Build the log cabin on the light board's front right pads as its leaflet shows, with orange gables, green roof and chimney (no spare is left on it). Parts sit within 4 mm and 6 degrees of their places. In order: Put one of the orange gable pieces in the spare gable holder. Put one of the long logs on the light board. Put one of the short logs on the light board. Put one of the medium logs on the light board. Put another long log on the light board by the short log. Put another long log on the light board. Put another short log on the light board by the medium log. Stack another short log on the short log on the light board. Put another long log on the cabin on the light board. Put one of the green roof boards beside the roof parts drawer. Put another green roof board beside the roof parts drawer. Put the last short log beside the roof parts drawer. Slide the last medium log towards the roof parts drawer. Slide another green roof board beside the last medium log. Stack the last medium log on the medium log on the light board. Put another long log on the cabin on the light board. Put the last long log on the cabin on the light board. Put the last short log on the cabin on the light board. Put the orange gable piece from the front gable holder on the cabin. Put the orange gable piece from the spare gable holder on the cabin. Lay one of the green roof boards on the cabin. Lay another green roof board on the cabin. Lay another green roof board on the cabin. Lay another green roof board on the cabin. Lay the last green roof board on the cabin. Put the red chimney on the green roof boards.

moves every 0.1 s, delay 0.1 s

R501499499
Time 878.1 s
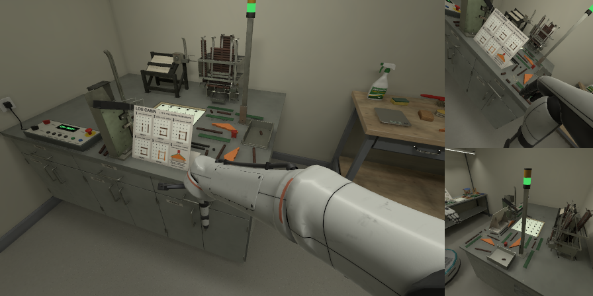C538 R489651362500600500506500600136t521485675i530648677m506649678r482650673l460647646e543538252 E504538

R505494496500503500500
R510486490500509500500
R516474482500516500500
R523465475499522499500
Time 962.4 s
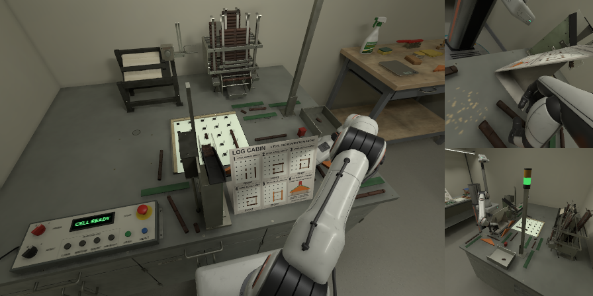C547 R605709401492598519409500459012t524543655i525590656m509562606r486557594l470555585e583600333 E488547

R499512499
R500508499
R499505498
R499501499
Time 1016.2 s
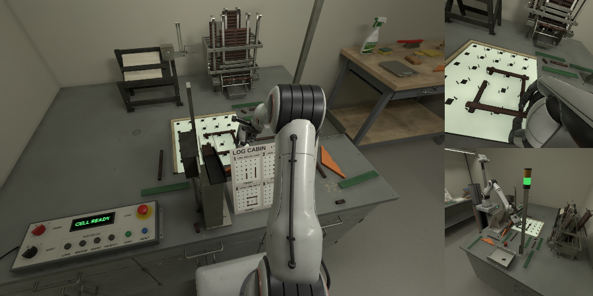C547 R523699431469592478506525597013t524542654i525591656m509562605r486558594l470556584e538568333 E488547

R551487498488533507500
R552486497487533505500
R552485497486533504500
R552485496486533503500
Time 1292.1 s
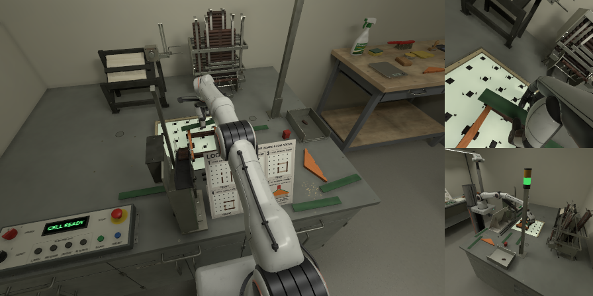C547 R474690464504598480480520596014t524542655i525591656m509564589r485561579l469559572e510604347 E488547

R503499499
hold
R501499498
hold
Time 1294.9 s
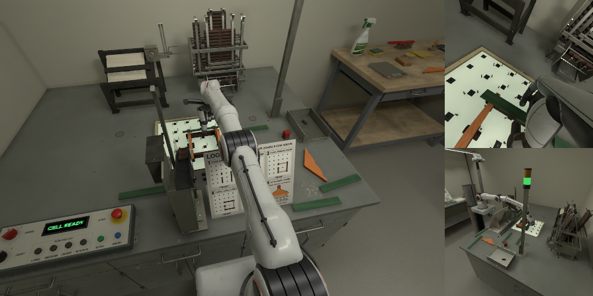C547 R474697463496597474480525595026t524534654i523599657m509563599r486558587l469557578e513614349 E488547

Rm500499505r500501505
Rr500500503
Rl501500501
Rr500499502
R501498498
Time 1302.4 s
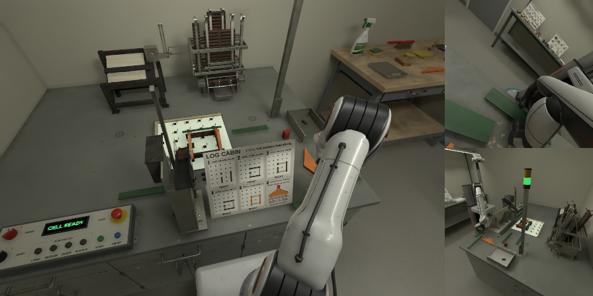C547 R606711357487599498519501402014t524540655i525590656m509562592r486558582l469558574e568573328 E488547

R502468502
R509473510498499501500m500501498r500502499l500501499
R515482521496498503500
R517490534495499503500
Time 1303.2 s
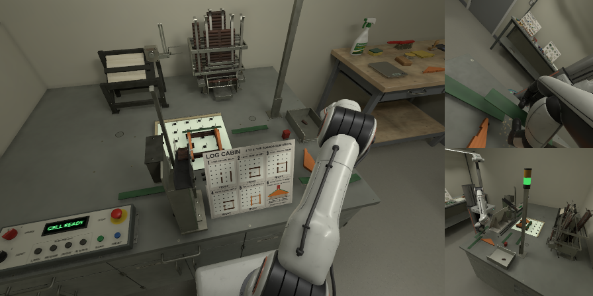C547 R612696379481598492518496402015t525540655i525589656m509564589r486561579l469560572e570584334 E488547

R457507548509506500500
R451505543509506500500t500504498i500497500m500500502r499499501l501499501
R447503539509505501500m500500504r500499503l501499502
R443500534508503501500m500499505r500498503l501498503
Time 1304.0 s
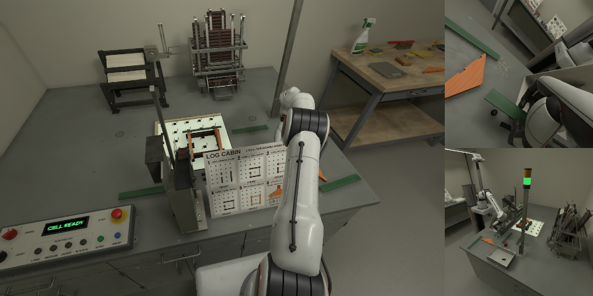C547 R564697414482597513510515402015t524540655i525590657m509562594r486559584l470557576e549590344 E488547

R434491512506498501500
R435491510506498501500
R434492509507499501500
R434493507507499502500
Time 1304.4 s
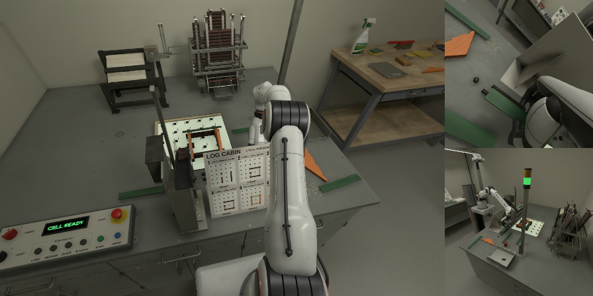C547 R539694419482596520513522403015t524540655i525590657m509562594r486559584l470557576e539584343 E488547

R435493506507498502500
R434493506508498502500
R435492505508498501500
R437493504508498502500
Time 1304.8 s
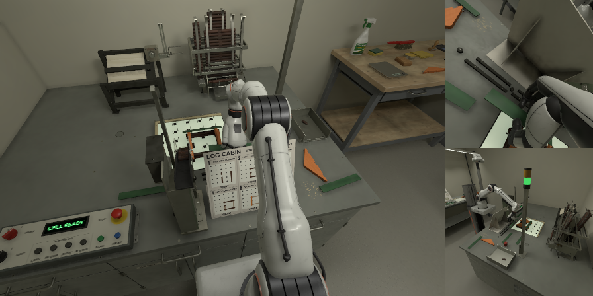C547 R511691423480594529514532406015t524540655i525590657m509562594r486559584l470557576e526579340 E488547

R440495504508498502500
R451498504507498502500
R464499504506499502500
R480500503
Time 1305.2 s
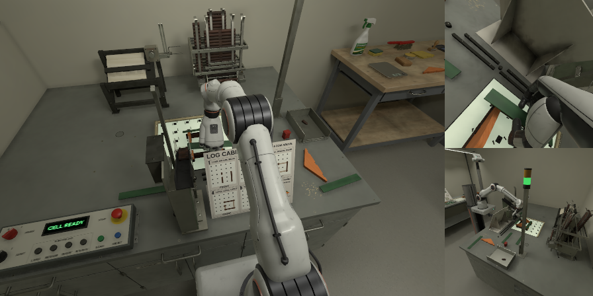C547 R487690425479590538516542411015t524540655i525590657m509562594r486559584l470557576e515577337 E488547

R493500501502500501500
hold
R502499499
hold
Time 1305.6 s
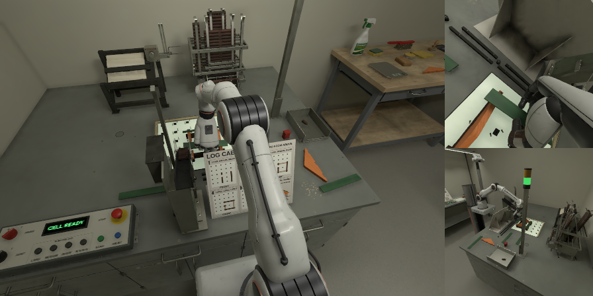C547 R483690426478589541516544412015t524540655i525590657m509562594r486559584l470557576e512577337 E488547

hold
hold
R502499499
hold
hold
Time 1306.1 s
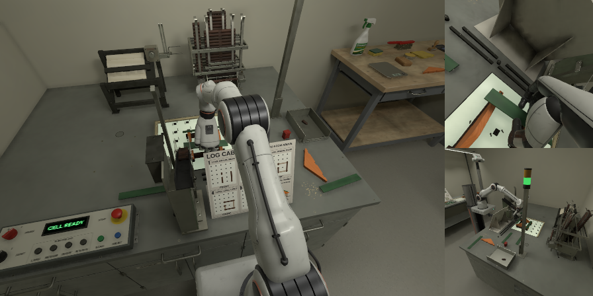C547 R483690426478589541516544412015t524540655i525590657m509562594r486559584l470557576e513577337 E488547

R501499499499500499500
R500500499497500496500
R499501499495500492500
R499501499494500491500
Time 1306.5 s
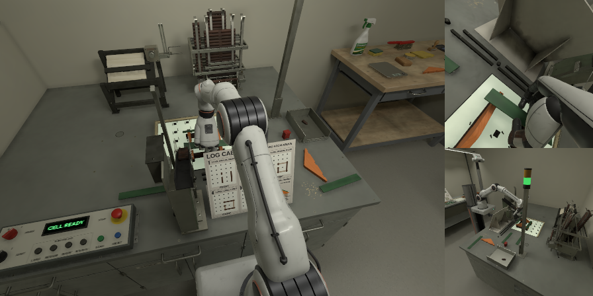C547 R484690426483591537518540410015t524540655i525590657m509562594r486559584l470557576e511581338 E488547

R499502499494500491500
R500505499
R500508499499501498500
R501510499
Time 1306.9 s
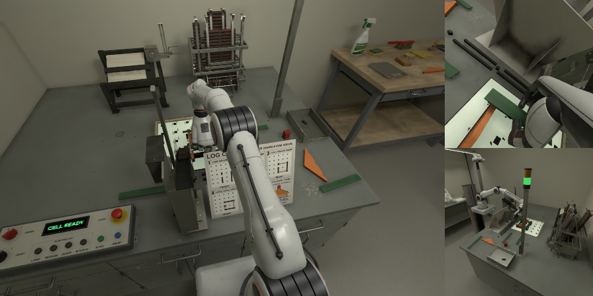C547 R484692425491594531521533408015t524540655i525590657m509562594r486559584l470557576e508588341 E488547

R501512499
R501510499
R501507499
R501503499
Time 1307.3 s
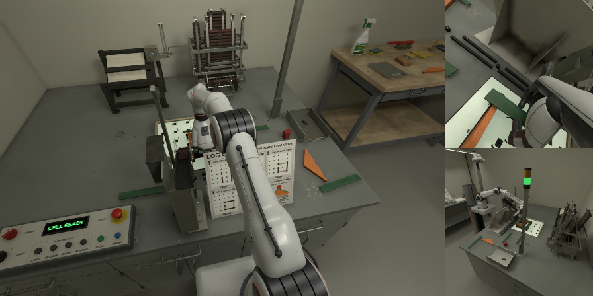C547 R484697425491595531521533408015t524540655i525590657m509562594r486559584l470557576e507591342 E488547

hold
hold
Rt500503499i500497499m500500501l500500501
Rt500501500i500499500l500500501
Rt500499500i500501500m500500499l500500499
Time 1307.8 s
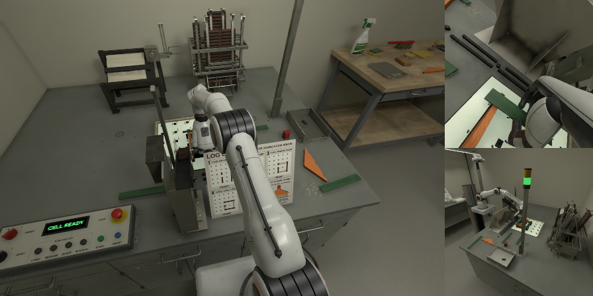C547 R484698425491594532521533408015t524540655i524590657m509562595r486559584l469557577e507591342 E488547

Rt500498500m500500499l500500499
Rt500498500i500502500
Rt499496500i499505500m500500502r500500502l501500502
Rt499494500i499509499m500499506r500498504l501499505
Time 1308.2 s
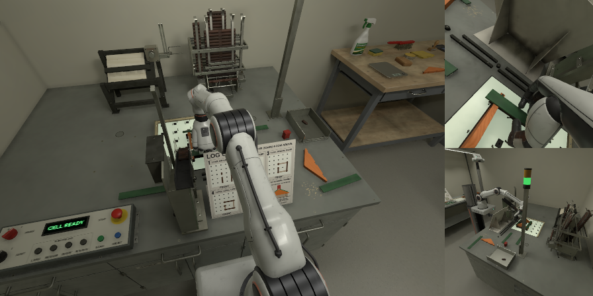C547 R484698425491594532521533408017t524538655i524592657m509562594r486559584l469557576e507591342 E488547

Rt499496500i499507499m500500508r500497505l501499506
Rt500498500m500500508r500497505l501499506
Rm500500505r500500503l501499503
Rm500500503r500500503l500500502
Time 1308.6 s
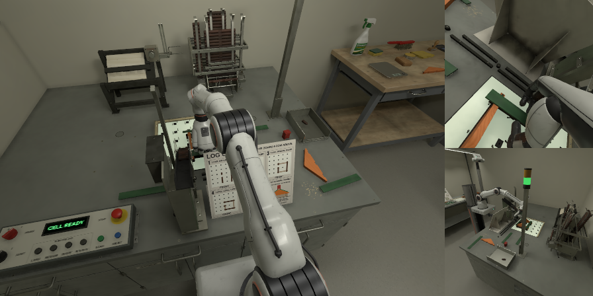C547 R484698425491594532521533408026t523534655i523599656m509562603r486556590l470556583e507591342 E488547

Rm500500502l500500501
Rr500501502l500500501
Rr500501502
hold
R500494499
R500489499
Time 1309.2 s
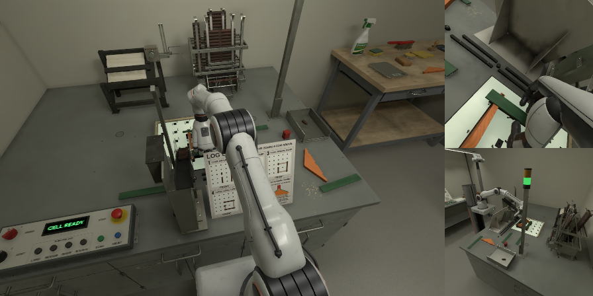C547 R484697425491594532521533408026t524533655i523599656m509562605r486557593l470556584e507591342 E488547

R501490499
hold
hold
hold
R501490500
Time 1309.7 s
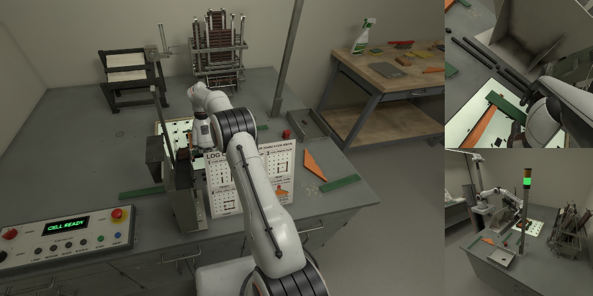C547 R484695425491594532521533408026t524534655i523599656m509562605r486557594l470556584e508589342 E488547

R501480503501500500500
R503475515504500501500
R505474525507500502500
R502467524508501502500
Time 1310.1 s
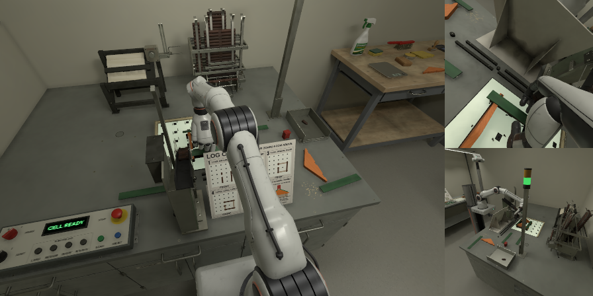C547 R484688429490593534521535409026t524534655i523599656m509562605r486557594l470556584e508588341 E488547

R496456516508501502500
R491444511509500503500
R491437510510499503500
R493435512510500503500
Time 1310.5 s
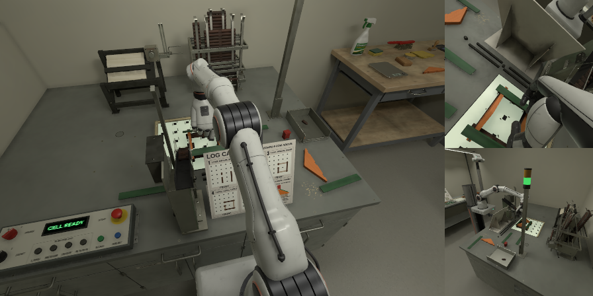C547 R482669438487588545518547414026t524534655i523599656m509562605r486557594l470556584e510582338 E488547

R494436515511500504500
R495437515511500504500
R495435513512500504500
R495438512512500504500
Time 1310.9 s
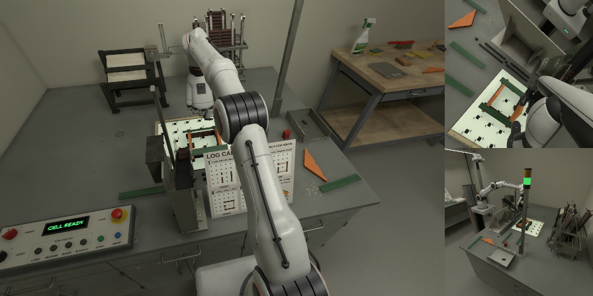C547 R479640445483579559516561422026t524534655i523599656m509562605r486557594l470556584e511573333 E488547

R495442511511500504500
R497456509509500503500
R498470505507500502500
R499484503
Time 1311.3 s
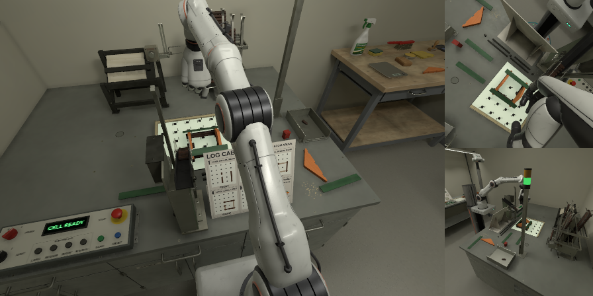C547 R476614450479567571512574434026t524534655i523599656m509562605r486557594l470556584e512567329 E488547

hold
hold
hold
hold
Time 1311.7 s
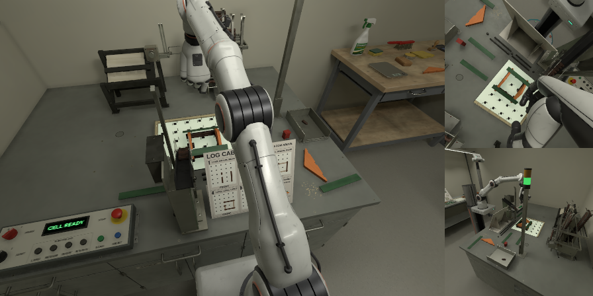C547 R476612451478566572512575435026t524534655i523599656m509562605r486557594l470556584e512568329 E488547

R501499498 B500506500
B500515500
B500526500
R499500498500500500500 B500536500
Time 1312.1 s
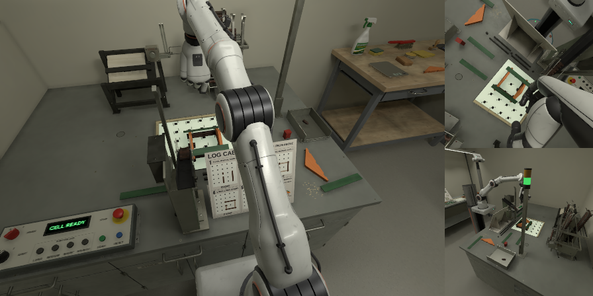C547 R476611451478566572511575435026t524534655i523599656m509562605r486557594l470556584e510567329 E488547

B500546500
R499499499 B500553501
B500559501
B499563500
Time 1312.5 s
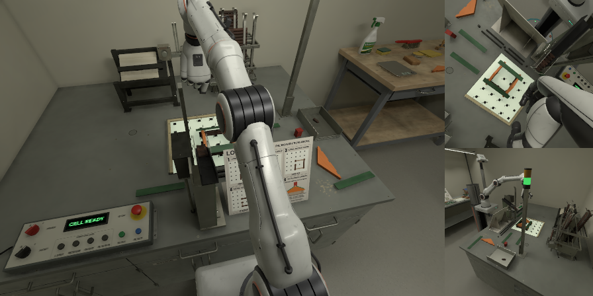C547 R476611451478566572511575435026t524534655i523599656m509562605r486557594l470556584e508567329 E488547

B499566500
B500566501
B500565501
B500562501
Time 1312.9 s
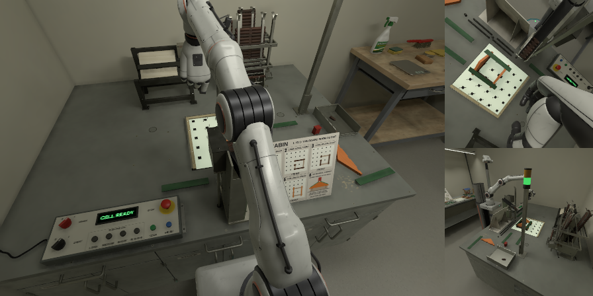C547 R476611451478566572511575435026t524534655i523599656m509562605r486557594l470556584e512567329 E488547

B500557501
B500551500
B500544500
B500535500
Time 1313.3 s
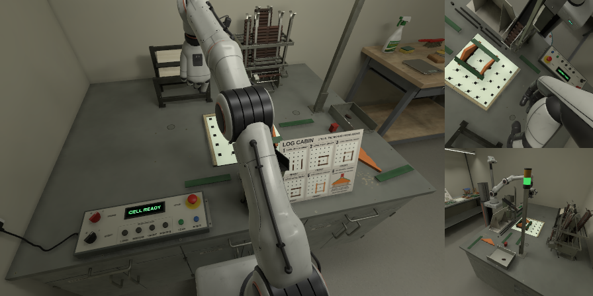C547 R476611451478566572511575435026t524534655i523599656m509562605r486557594l470556584e512567329 E488547

B500524500
B500513500
hold
hold
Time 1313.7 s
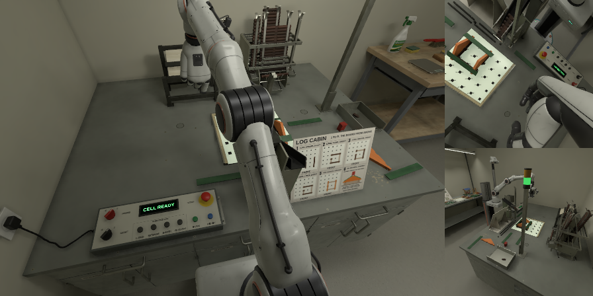C547 R476611451478566572511575435026t524534655i523599656m509562605r486557594l470556584e513567329 E488547

hold
hold
R503510492497500499500
R507522485493500498500
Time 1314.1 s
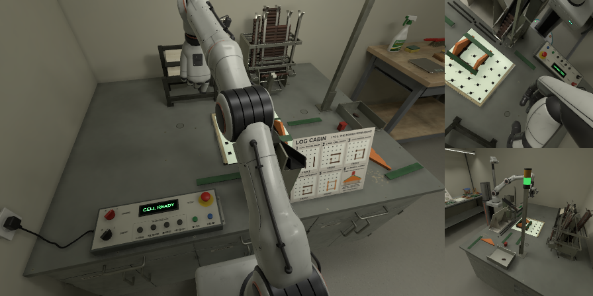C547 R476611451478566572511575435026t524534655i523599656m509562605r486557594l470556584e512567329 E488547

R509536478489500497500
R510545471486501496500
R511551468485501495500
R512553466485500495500
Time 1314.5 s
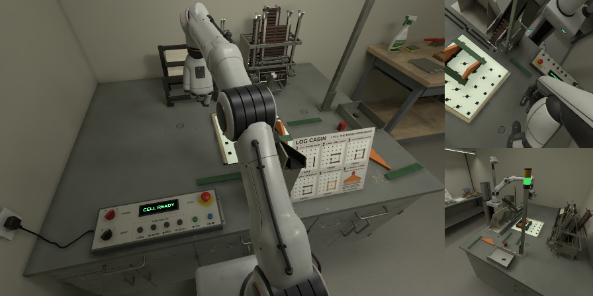C547 R479627442481576562514564425026t524534655i523599656m509562605r486557594l470556584e513566328 E488547

R512554465485500496500
R512553465484501496500
R513554465484501495500
R513554466485500495500
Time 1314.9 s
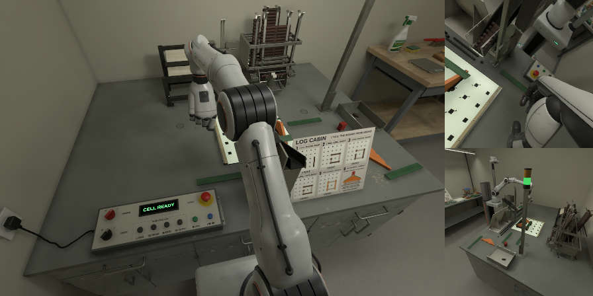C547 R484651426487589544517545413026t524534655i523599656m509562605r486557594l470556584e513566329 E488547

R512555464485500496500
R512553464486501496500
R512553465487501496500
R513553464487500496500
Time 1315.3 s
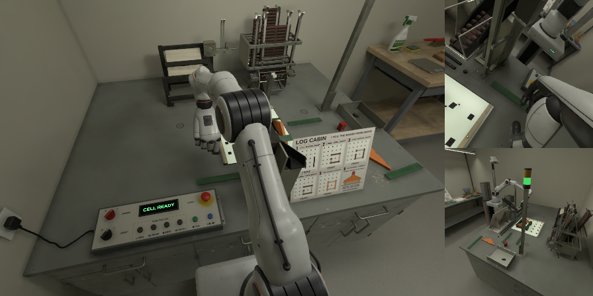C547 R490676410493597524519525405026t524534655i523599656m509562605r486557594l470556584e512571332 E488547

R513551465487500497500
R511546468489500497500
R509535475492500498500
R506523483494500499500
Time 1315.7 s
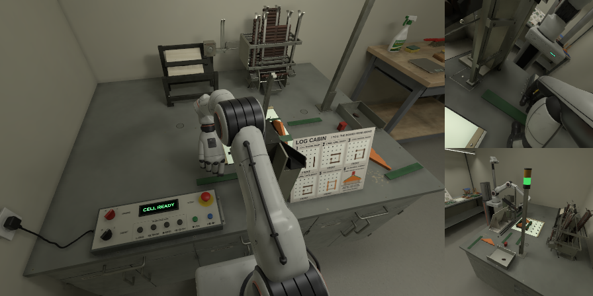C547 R495699395499600506520506402026t524534655i523599656m509562605r486557594l470556584e510580338 E488547

R504511491
hold
hold
hold
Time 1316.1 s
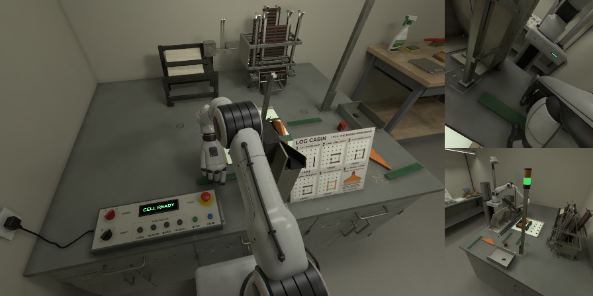C547 R497706390500600500520500402026t524534655i523599656m509562605r486557594l470556584e510583339 E488547

R501506499
R501512499
R501515500
R500513500
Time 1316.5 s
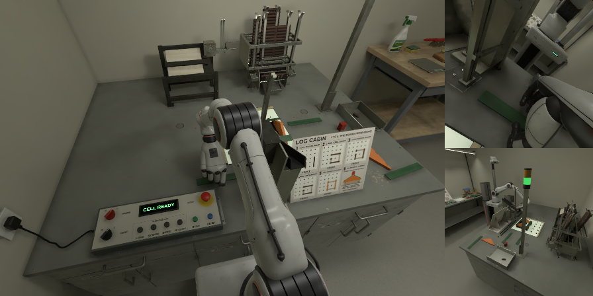C547 R497710390500600500520500402026t524534655i523599656m509562605r486557594l470556584e510586341 E488547

R501509499
R501505499
hold
hold
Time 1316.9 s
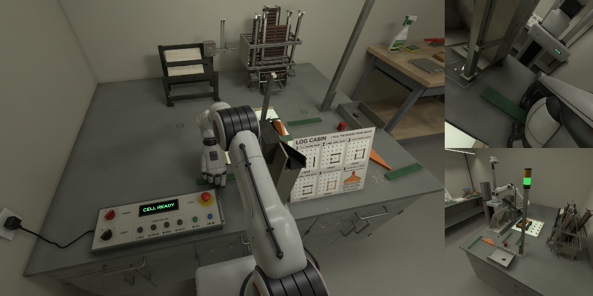C547 R497713390500600500520500402026t524534655i523599656m509562605r486557594l470556584e509588342 E488547

hold
Rt501506500i501495500
hold
hold
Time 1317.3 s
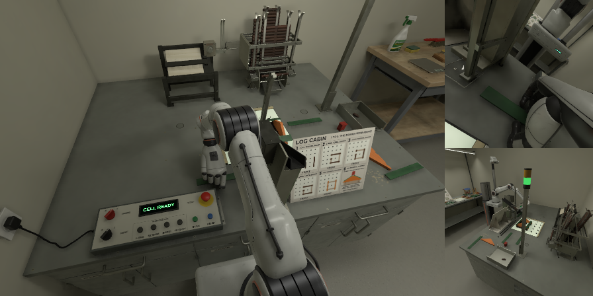C547 R497714390500600500520500402022t524536655i524597656m509562605r486557594l470556584e509588342 E488547

Rt500503500i500495500
Ri500495500
Ri500499500
Rt499499499i500499499m500500499
Rt500502498i501497498m500500496r500501497l501500498
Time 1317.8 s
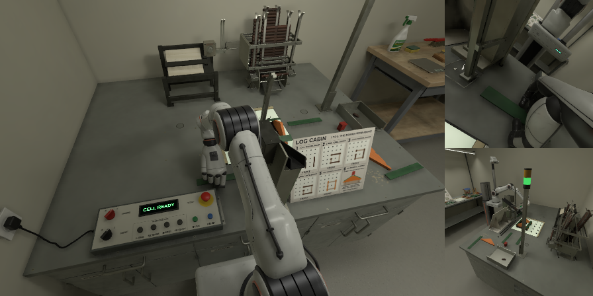C547 R497713390500600500520500402016t524539655i524593657m509562605r486557594l470556584e509588342 E488547

Rt500504498i501495498m500499495r500500496l501501496
Rm500500495r500500496
Rt501506499i501494499m500500495r499500496l501501496
Rm500500496r499500496l501501497
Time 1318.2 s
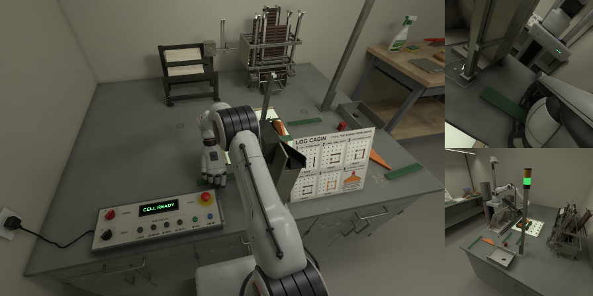C547 R497714390500600500520500402015t524540654i525592656m509561601r486557590l470556581e509588342 E488547

R500494499m500500496r500500496l500501497
R500486499m500500496r500501496l500501497
R500476501500497500500m500500496r500501496l500501497
R500469504501491501500m500500496r500501496l500501497
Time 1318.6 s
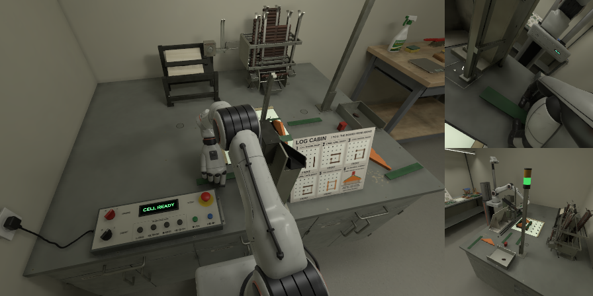C547 R497711390500600500520501402015t524540655i525591656m509562595r486557585l470558577e510586341 E488547

R500468509501483503500m500501496r500501496l500501497
R499469514502474504500
R499470517502468505500t501506498m500502498r499502498l500501498
R498469519502465504500
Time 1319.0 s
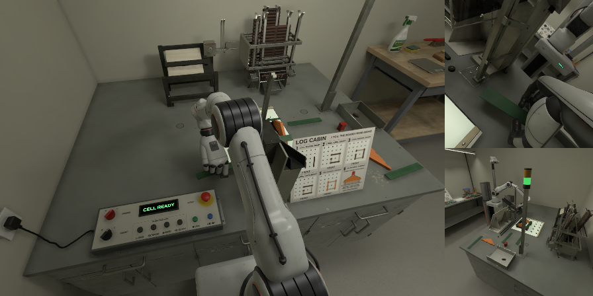C547 R496698394495600502543504410015t524540655i525591656m509562590r486559581l469559573e509579336 E488547

R499468520502465504500
R499467521502465504500r500502499
R499466522502465504500
R499465523502465503500
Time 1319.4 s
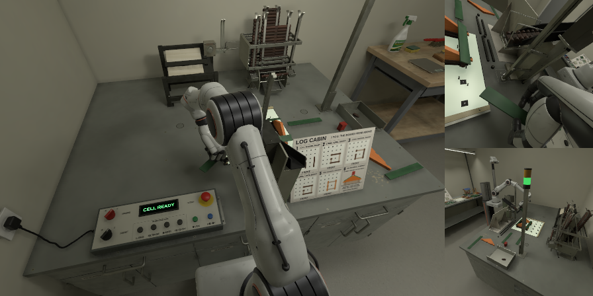C547 R495684403486599500583511445016t525540655i525591656m509564589r486560580l469560572e507571330 E488547

R499466523502465503500
R498465523502465503500
R498466522502466503500
R497465522501465503500
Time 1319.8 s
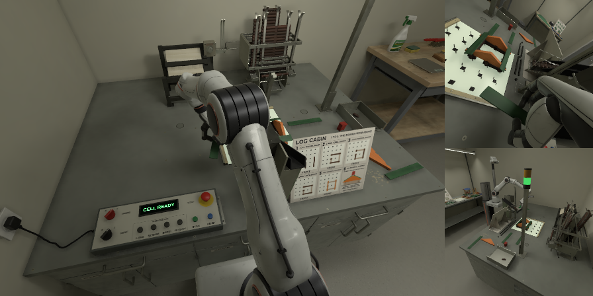C547 R494669412483598493598517495016t525540655i525591656m509564589r486561579l469560572e508563324 E488547

R497466521501465503500
R497464522502465503500
R497464522503466503500
R497464521504466502500
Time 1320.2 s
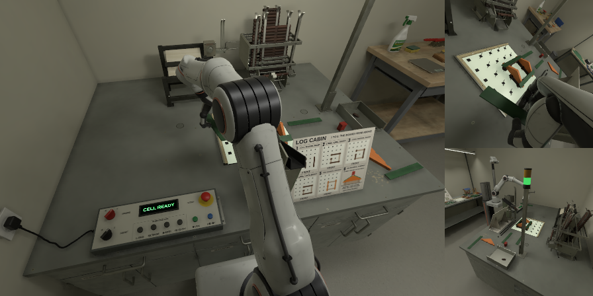C547 R492654422485598484586521546016t525540655i525591656m509564589r486561579l469560572e512557319 E488547

R497464520504465502500i500495498
R497464520504465502500t501503499i500497499m500500502r500499502l501499502
R497465519505466502500m500499503r500499503l501498503
R496465518506466502500m500499504r500499504l501498503
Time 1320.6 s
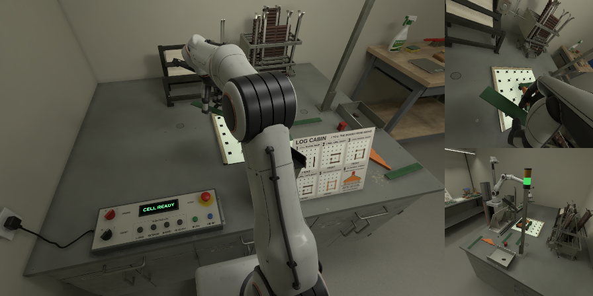C547 R491639431493598481550520584015t525541655i525590656m509564590r486561580l469560572e516553315 E488547

R497465517506467502500
R497465516507468503500
R498471513507473503500t500504499m500500502r500499501l501500501
R499478509506480502500
